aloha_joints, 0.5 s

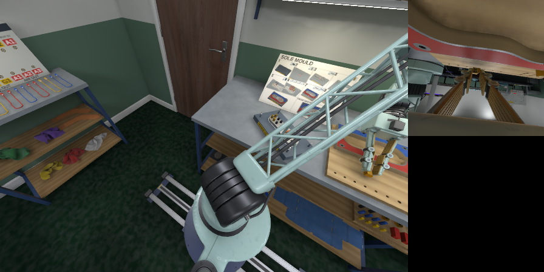R joints 119 54 86 -29 98 -20, -424 -473 58, -5 89 -45, -100 -6 0, 23. Torso joints 20. Base. Camera 23 147 595, 36 -52 -77, -83 -56 0
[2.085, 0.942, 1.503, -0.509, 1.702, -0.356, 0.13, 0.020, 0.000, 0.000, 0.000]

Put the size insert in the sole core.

[2.136, 0.767, 1.652, -0.422, 1.397, -0.402, 0.00, 0.021, 0.000, 0.000, 0.000]
